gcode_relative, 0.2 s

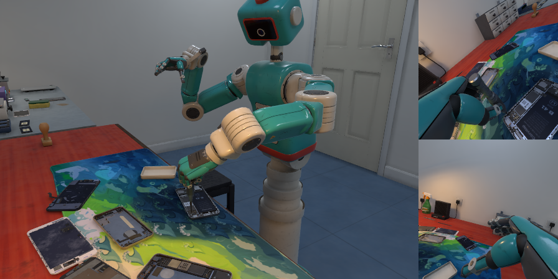R 355 -127 997, 45 66 -60, 88 -21 43, 63, tips 10 -8 81, 14 69 82, 3 70 83, -8 70 80, -19 69 68. L 487 225 833, -10 -41 -91, -94 34 -5, 5, tips 12 -19 82, 11 -39 83, 4 -30 43, -6 -28 37, -14 -27 35. Camera 745 728 1108, -49 -81 -31, -85 52 -1

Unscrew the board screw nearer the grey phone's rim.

T2 G91 G1 X1.0 Y0.7 Z0.0 A0.0 B0.0 C0.0 S0.0
